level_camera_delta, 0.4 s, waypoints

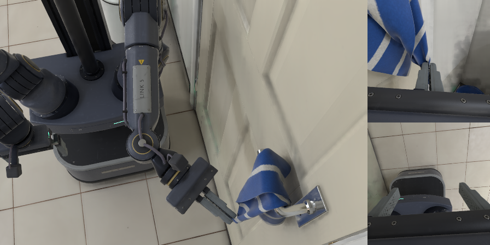R -360 872 319, 0 100 0, -98 0 -22, 110. L 90 756 148, 77 18 -61, -63 10 -77, 2. Camera 1645, 0 90 43, 100 0 0

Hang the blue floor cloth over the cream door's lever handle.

R500500500 L510523504491500507498
